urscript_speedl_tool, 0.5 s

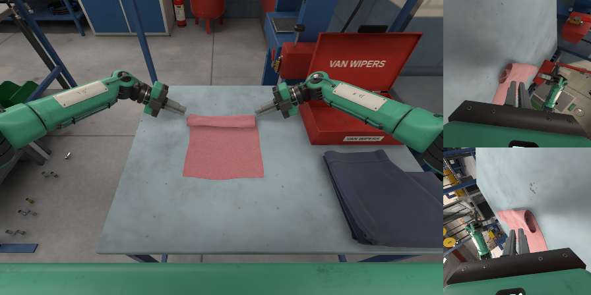R 137 513 563, -85 52 -1, 50 82 -26, 6. L -145 512 568, 85 53 1, 51 -82 25, 6. Base. Head 0 52. Camera 572, 0 79 61, 100 0 0

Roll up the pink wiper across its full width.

speedl(in_tool([0.000, 0.001, -0.010, 0.00, 0.00, 0.00]), a=5) # right
rq_move(236) # right
speedl(in_tool([0.000, -0.001, -0.011, 0.00, 0.00, 0.00]), a=5) # left
rq_move(236) # left
set_base([0.000, 0.000, 0.000])
set_head([0.00, 0.00])
